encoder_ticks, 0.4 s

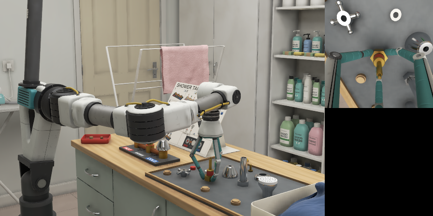R joints 99 86 -87 98 -89 96 -121, 450 -480 906, 0 0 -100, 69 -73 0, 29, tips 0 -21 199, 18 10 199, -18 11 199. Torso joints 273. Base. Camera -575 -1607 1430, 58 79 -18, 81 -59 -1
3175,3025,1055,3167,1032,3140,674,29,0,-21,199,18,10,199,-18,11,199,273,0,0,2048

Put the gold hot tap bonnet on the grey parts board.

3165,3026,1052,3167,1029,3125,673,33,0,-23,199,21,12,199,-20,12,199,273,0,0,2048
